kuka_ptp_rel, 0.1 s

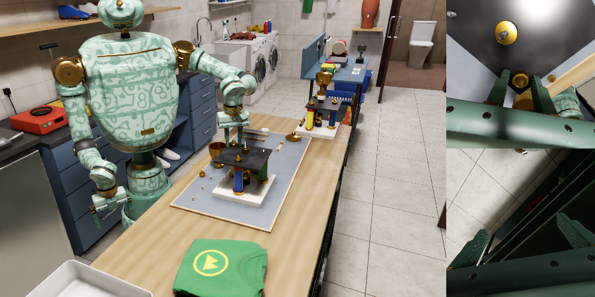R joints 6 2 -3 99 48 -127 49, 374 -235 806, 0 0 -100, 0 100 0, 110. L joints 67 41 -60 98 118 -130 -104, 479 227 1041, 0 0 -100, -36 -93 0, 35. Torso joints 415. Base. Camera 1391 -341 1581, -77 44 -46, 51 86 -3

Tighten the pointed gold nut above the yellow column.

L: PTP_REL {A1 -0.88, A2 -0.38, A3 1.34, A4 0.14, A5 0.26, A6 -1.51, A7 -8.69}
L: GRIP(16.7)
